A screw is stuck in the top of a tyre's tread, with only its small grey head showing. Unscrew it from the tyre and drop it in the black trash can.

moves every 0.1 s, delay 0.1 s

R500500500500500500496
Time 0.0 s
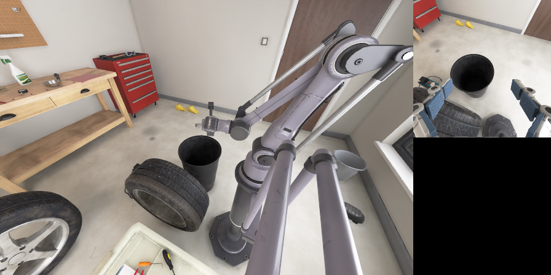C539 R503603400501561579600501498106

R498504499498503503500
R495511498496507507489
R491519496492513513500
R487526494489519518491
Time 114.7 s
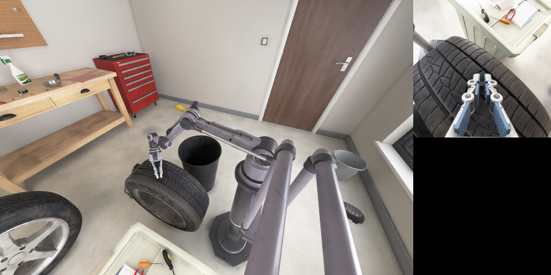C539 R425678376514582444406493467007

hold
hold
R499510500502498501500
R499510500503496501500
R499510500504495501500
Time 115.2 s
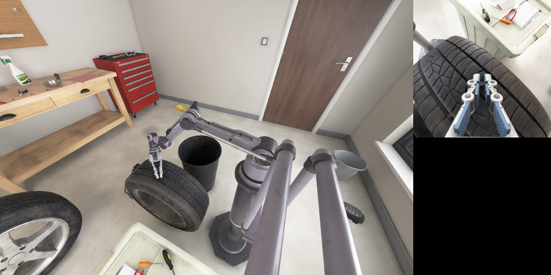C539 R425678376514582444407493465007

R499510500503496501500
hold
R499510500502499501500
hold
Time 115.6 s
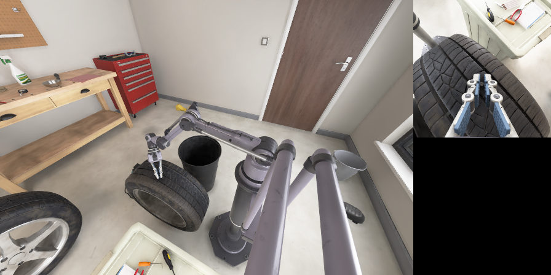C539 R425678376517583446409493460007

hold
R499510502
R498509503502500501500
R498509503503499501500
R498509504503497502500
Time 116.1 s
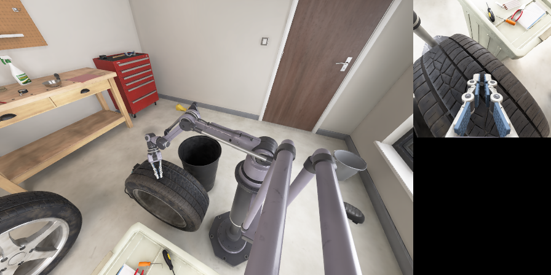C539 R425678376518583447409493459007

R498508504504496502500
R498508504504496502500
hold
R498508504503499501500
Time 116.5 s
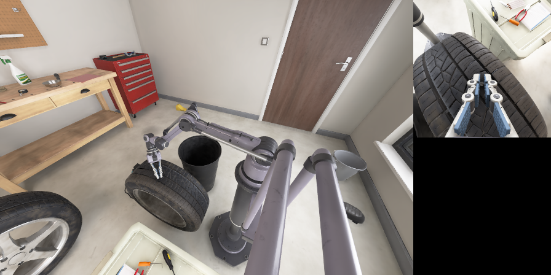C539 R425678376520584449411494454007

hold
hold
R499505502502500502507
R500502501502501502500
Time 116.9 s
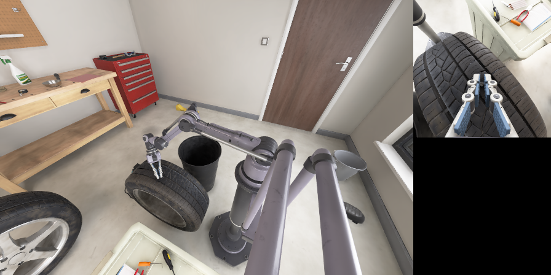C539 R425678376521584450412494453007

R500499502501506501500
R500497503500512500500
R500497503499514501500
R500498501498514501500
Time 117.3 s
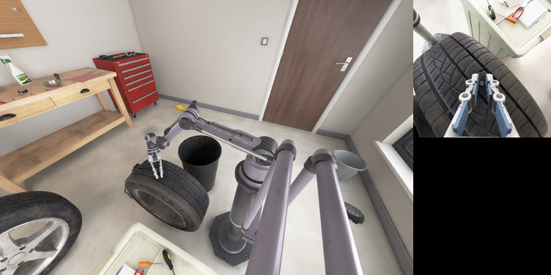C539 R425677376516584448408494461014

R500499500498514500500
R501500500498514500500
R501500500498514501500
R500500500497514501500
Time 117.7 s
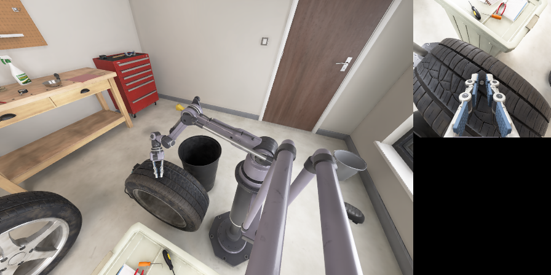C539 R425677376504583444402492482014

R500501500497514501500
R501501501498513500500
R501502500499508500500
hold
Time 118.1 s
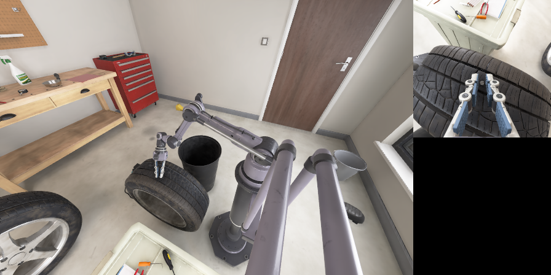C539 R426677376491581442400491504014

R499502500
R499503500500500500500
R500504499
R499506499
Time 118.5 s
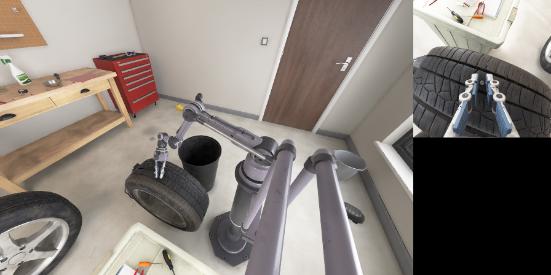C539 R426678376489580441401491506014

R499507498
R499509498
R499510497
hold
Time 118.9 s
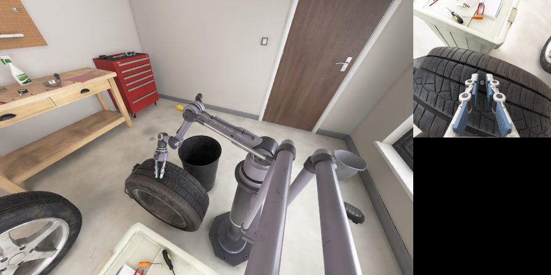C539 R426678376489580441401491506015

hold
R499510497501500500493
R499510497501500500493
R499510497501500500493
